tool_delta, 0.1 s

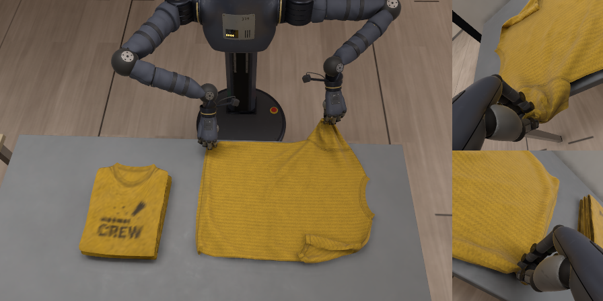R -101 1342 762, 0 100 0, -5 0 -100, 0, tips 15 39 126, 21 52 126, 4 54 126, -13 47 122, -28 49 109. L 348 1296 834, 0 100 0, -12 0 99, 0, tips 17 -40 125, 23 -54 127, 4 -50 125, -12 -47 122, -28 -49 110. Base. Camera 2179, -3 88 48, 100 4 0

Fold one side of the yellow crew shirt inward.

R500500499t504536482i498480491m500490495r500501500l500500500 L500499498500500500500t503467484i496520491m501508496r500500500l500500500 B500500500
